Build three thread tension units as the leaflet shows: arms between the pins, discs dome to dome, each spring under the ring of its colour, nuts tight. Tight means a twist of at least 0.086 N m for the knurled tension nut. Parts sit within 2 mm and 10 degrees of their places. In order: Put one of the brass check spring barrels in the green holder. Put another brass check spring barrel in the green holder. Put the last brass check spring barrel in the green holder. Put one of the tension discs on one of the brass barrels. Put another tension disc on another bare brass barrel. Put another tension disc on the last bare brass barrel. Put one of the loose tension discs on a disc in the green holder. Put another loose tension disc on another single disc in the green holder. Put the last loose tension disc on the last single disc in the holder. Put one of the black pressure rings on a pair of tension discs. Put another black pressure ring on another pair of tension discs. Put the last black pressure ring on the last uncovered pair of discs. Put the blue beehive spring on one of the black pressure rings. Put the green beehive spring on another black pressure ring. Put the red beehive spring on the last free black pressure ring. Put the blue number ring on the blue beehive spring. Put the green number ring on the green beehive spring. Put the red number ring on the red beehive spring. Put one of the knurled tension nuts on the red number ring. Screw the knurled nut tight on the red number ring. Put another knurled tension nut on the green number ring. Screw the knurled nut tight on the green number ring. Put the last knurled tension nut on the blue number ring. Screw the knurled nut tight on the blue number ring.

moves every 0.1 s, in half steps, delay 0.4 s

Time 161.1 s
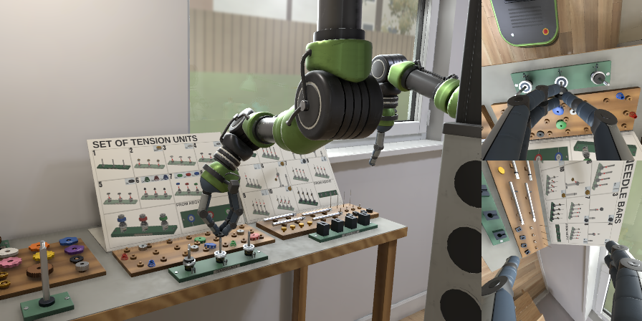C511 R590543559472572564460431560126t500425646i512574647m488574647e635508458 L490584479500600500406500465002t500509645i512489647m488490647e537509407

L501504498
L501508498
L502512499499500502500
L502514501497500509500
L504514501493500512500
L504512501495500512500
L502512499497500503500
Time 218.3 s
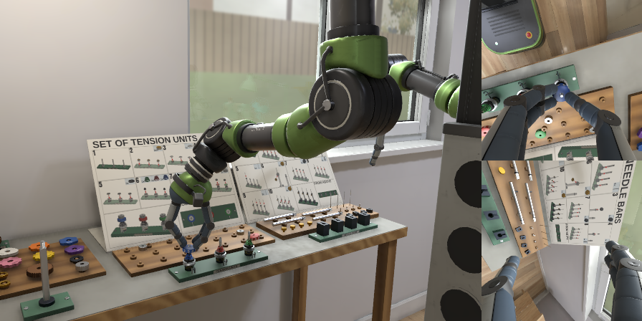C511 R590543559472572564460431560126t500425646i512574647m488574647e635508458 L474587468496600499402496479011t500513645i512485647m488486647e541509405

hold
hold
Lt500493497i500506497m500506497
Lt500500499i500501499m500501499
Lt500506500i500496500m500496500
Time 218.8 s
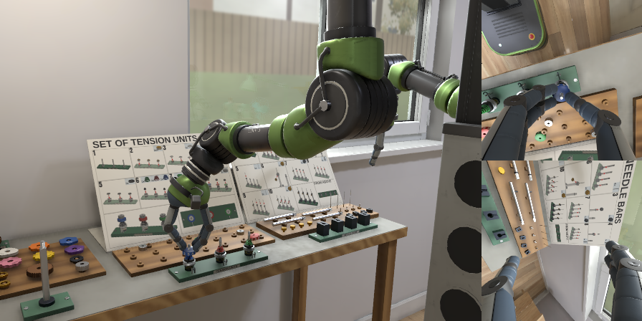C511 R590543559472572564460431560126t500425646i512574647m488574647e635508458 L474589468500600500402500479011t500513645i512485647m488486647e541509405

L499500498t500507500i500495500m500495500
Lt500507500i500494500m500494500
Li500497500m500497500
Lt500501500
hold
L502492499
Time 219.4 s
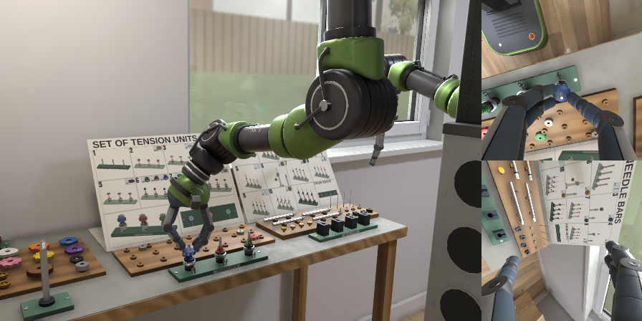C511 R590543559472572564460431560126t500425646i512574647m488574647e635508458 L474589468500600500402500479019t500519645i512482647m488482647e541509405

L502482499
L502474514499500498500
L504470534
L505478567
L506486596
L507498615
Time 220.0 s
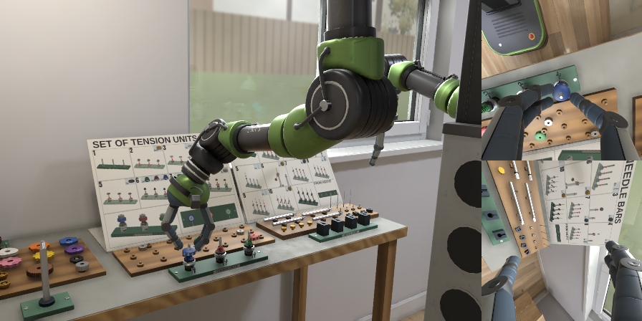C511 R590543559472572564460431560126t500425646i512574647m488574647e635508458 L474587468500600500402500479023t500521645i512480647m488480647e541509405

L507506623
L508514625500498500500
L508520625
L507528608
L506534590
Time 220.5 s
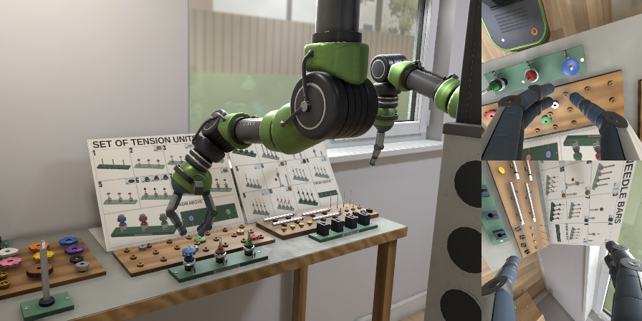C511 R590543559472572564460431560126t500425646i512574647m488574647e635508458 L475585486500600500402500479023t500521645i512480647m488480647e533510416

L505534561
L504530536
L502522514
hold
hold
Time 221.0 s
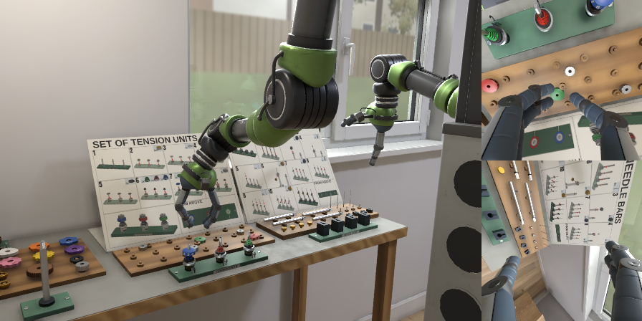C511 R590543559472572564460431560126t500425646i512574647m488574647e635508458 L476590506500600499402500478023t500521645i512480647m488480647e525507436

hold
hold
L500500500
L500504500
L500510500
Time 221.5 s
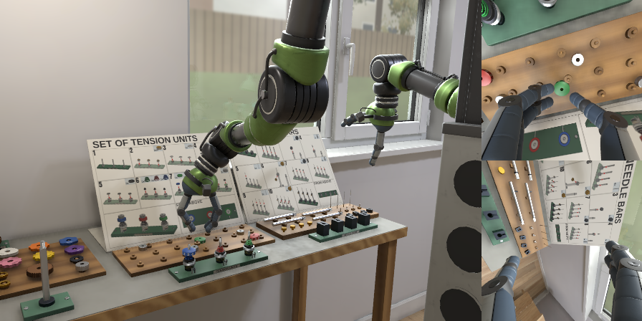C511 R590543559472572564460431560126t500425646i512574647m488574647e635508458 L476594509500600500402500478023t500521645i512480647m488480647e524506439

L502512499
L502514499
L502514499
L500514500
L499514498
L499512498
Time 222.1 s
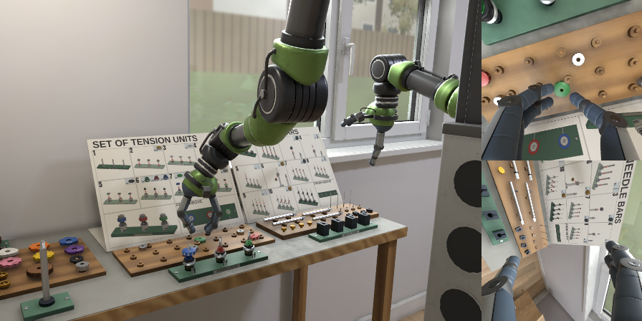C511 R590543559472572564460431560126t500425646i512574647m488574647e635508458 L476596509500600500402500478023t500521645i512480647m488480647e523506440

hold
L501504498
hold
hold
hold
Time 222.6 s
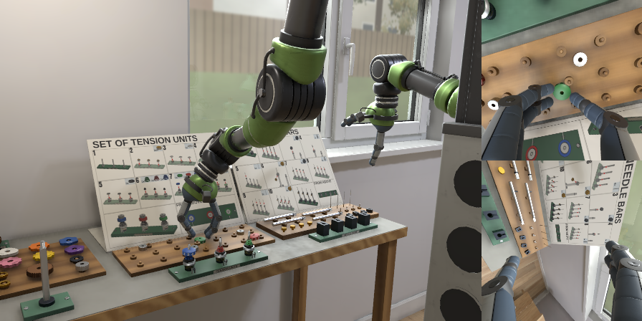C511 R590543559472572564460431560126t500425646i512574647m488574647e635508458 L476598510500600500402500478023t500521645i512480647m488480647e523506441

Lt500496500i500505500m500505500
hold
Lt500496500i500505500m500505500
Lt500495500i500506500m500505500
Li500505500m500505500
Lt500495500i500501500m500505500
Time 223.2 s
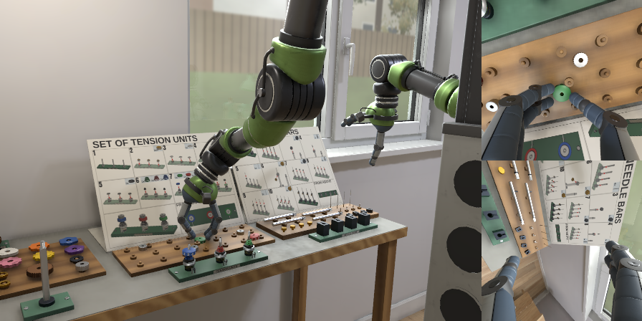C511 R590543559472572564460431560126t500425646i512574647m488574647e635508458 L476599509500600500402500478017t500518645i512484647m488484647e523506441

Lt500495500m500501499
Lt500498499i500504498m500503498
L501500498t500495498i500507498m500506498
L501498498t500492496i500510497m500508497
L501496498m500508497
L499492498
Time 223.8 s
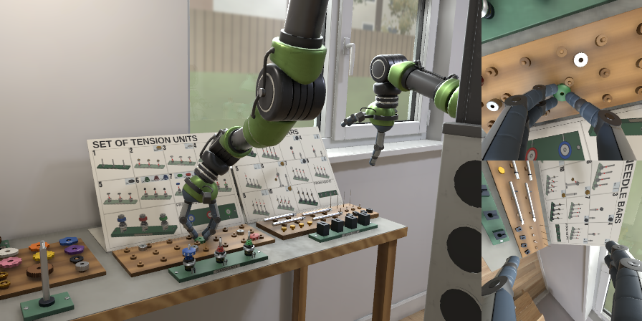C511 R590543559472572564460431560126t500425646i512574647m488574647e635508458 L476598509500600500402500478011t500514646i512485647m488486647e523506441

L499484498
L501474498
L508460493
L521444486
L544434472
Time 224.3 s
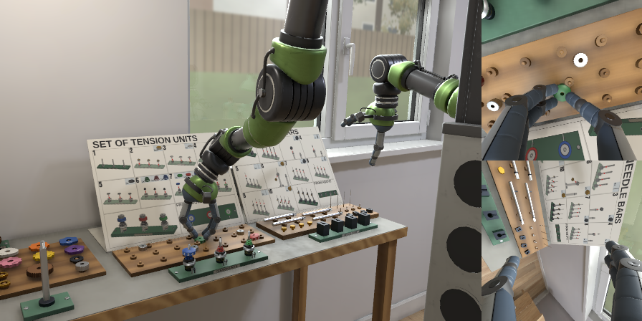C511 R590543559472572564460431560126t500425646i512574647m488574647e635508458 L476598509500600500402500478011t500515646i512486647m488487647e523506441

L574436453500502500500
L598446438
L616460426
L616472426
L604484434
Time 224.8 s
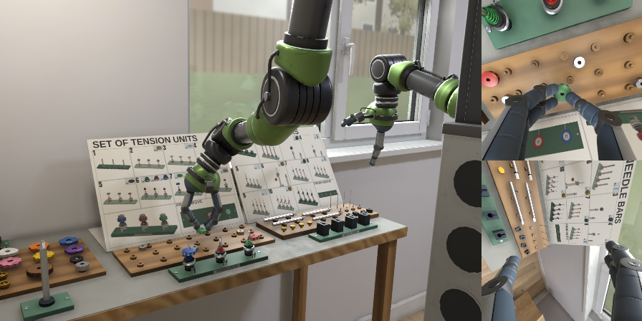C511 R590543559472572564460431560126t500425646i512574647m488574647e635508458 L481587506500600500402500478011t500515646i512486647m488487647e527508432

L582494447
L558502462
L536504475
hold
L510502493
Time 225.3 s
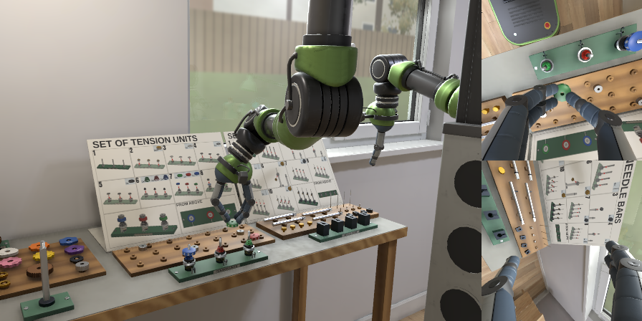C511 R590543559472572564460431560126t500425646i512574647m488574647e635508458 L502582493499600500402499479011t500515646i512487647m488487647e534510413

hold
hold
hold
hold
L501500498
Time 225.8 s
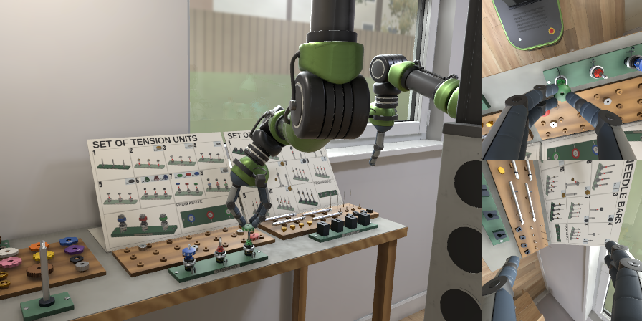C511 R590543559472572564460431560126t500425646i512574647m488574647e635508458 L507582490500600500402500479011t500515646i512487647m488487647e534509410

L501502498
L501506498
L502510499
L504514501497500505500
L504514501493500512500
L504514501493500512500
L502512499
L500508500496498495500
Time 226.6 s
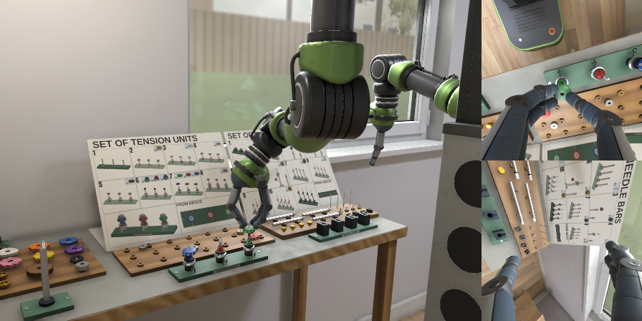C511 R590543559472572564460431560126t500425646i512574647m488574647e635508458 L507584490500600500402500479011t500515646i512486647m488487647e534509410

L496506499497498482500
L495502497504500478500
L494502495516500483500
L500500494520500498500
L505500494517500514500
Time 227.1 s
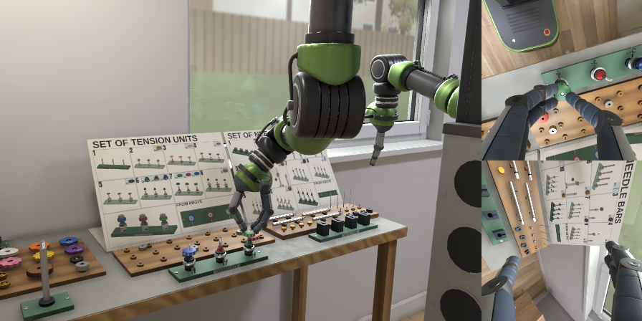C511 R590543559472572564460431560126t500425646i512574647m488574647e635508458 L508586490496600496402496479011t500515646i512487647m488487647e534510413

L506500498502500520500
L505502503489500518500
L503504503487500506500
L498506501494500493500
L498508499501500489500
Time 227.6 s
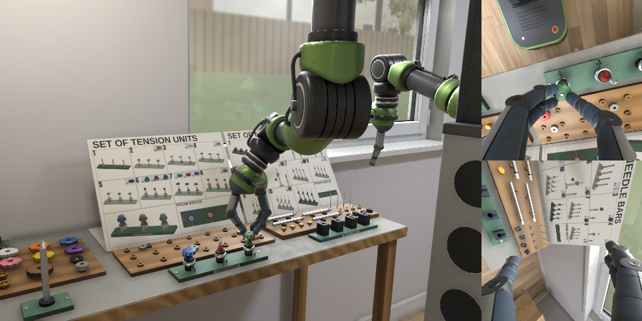C511 R590543559472572564460431560126t500425646i512574647m488574647e635508458 L507587490501600504402501478011t500515646i512487648m488487647e534509408

L498510499
hold
hold
hold
hold
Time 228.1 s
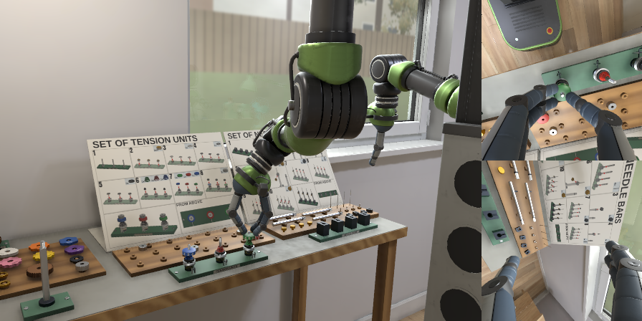C511 R590543559472572564460431560126t500425646i512574647m488574647e635508458 L507588490499600499402499478011t500515646i512487648m488487647e534510411

Lt500492497i500508497
Lt500496498i500503498m500502499
Lt500503500i500497499m500496500
Lt500506500i500494499m500493500
Lt500507500i500493499m500493500
Lt500505500i500495500
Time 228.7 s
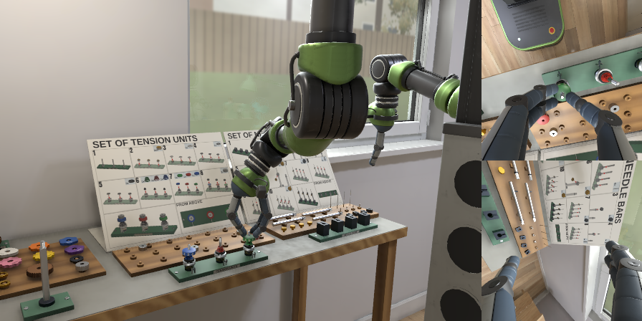C511 R590543559472572564460431560126t500425646i512574647m488574647e635508458 L507589490500600500402500478011t500515645i512486647m488487647e534510411

Lt500502500i500498500
hold
L501494496
L501484496
L502476506501500498500
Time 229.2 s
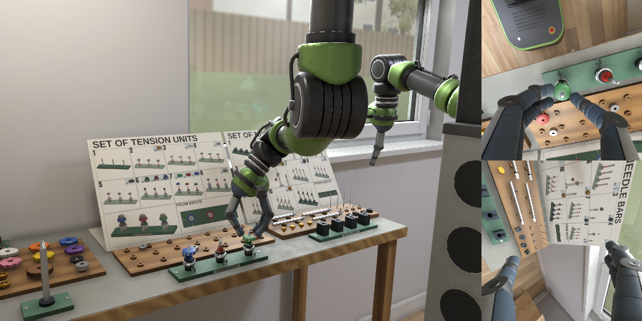C511 R590543559472572564460431560126t500425646i512574647m488574647e635508458 L507589490500600500402500478024t500521645i512480646m488480647e534510411

L503472532503500489500
L504478563506500479500
L504494599509500472500
L507514615509500472500
L505532607509500474500
L505540582508500479500
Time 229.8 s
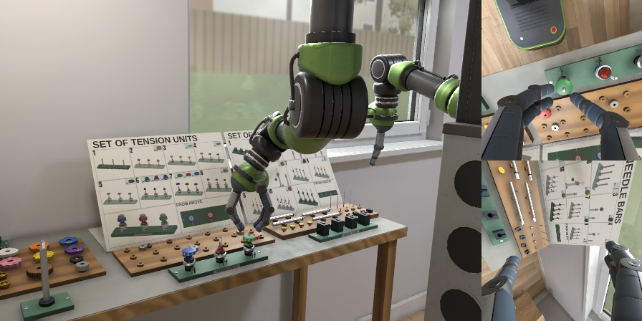C511 R590543559472572564460431560126t500425646i512574647m488574647e635508458 L508585494505600502402505478024t500521645i512480646m488480647e534510414

L502540549506500486500
L502530522
L502518506501500498500
hold
hold
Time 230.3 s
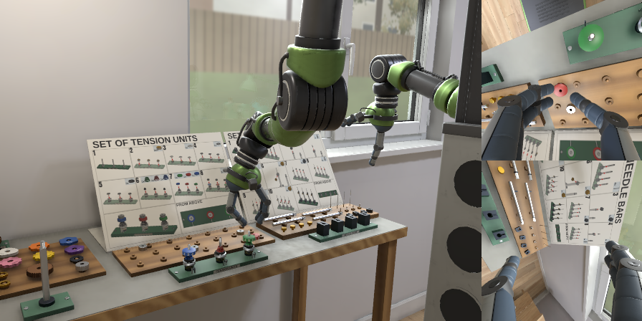C511 R590543559472572564460431560126t500425646i512574647m488574647e635508458 L509591514522597507405523479024t500521645i512480646m488480647e530508432

hold
L500500500
hold
L501502498
L503508497
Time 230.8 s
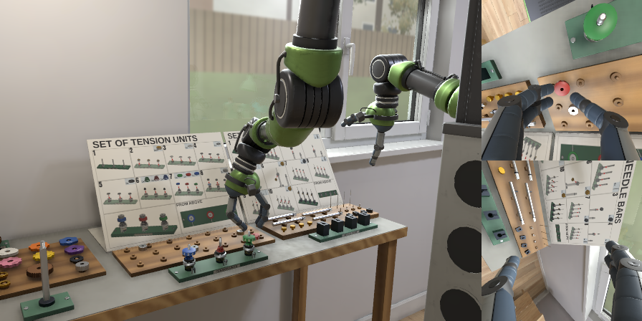C511 R590543559472572564460431560126t500425646i512574647m488574647e635508458 L509593514523597507405524479024t500521645i512480646m488480647e530508434

L503512497502500501500
L504514499
L504514499
L504514499
L504512499
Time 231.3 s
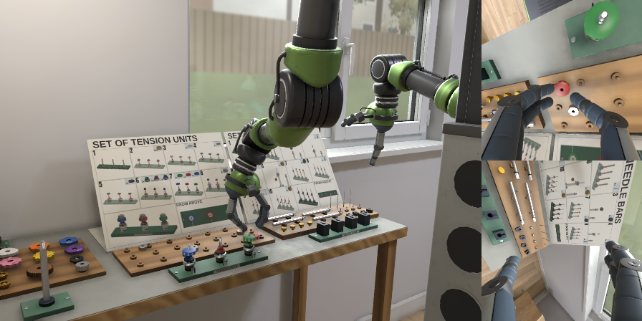C511 R590543559472572564460431560126t500425646i512574647m488574647e635508458 L509594514522597507405524479024t500521645i512480646m488480647e530508434

L504512499
L502510499
L502506499
hold
hold
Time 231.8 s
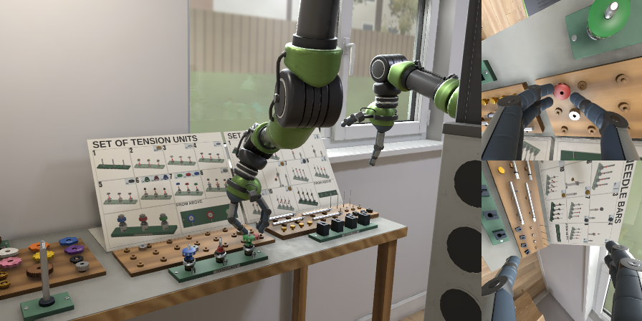C511 R590543559472572564460431560126t500425646i512574647m488574647e635508458 L510597515522597508405523479024t500521645i512480646m488480647e530508434

hold
Lt500495500i500504500m500505500
hold
Lt500495500i500504500m500505500
Lt500495500i500505500m500505500
Lt500495500m500505500
Lt500495500i500505500m500502500
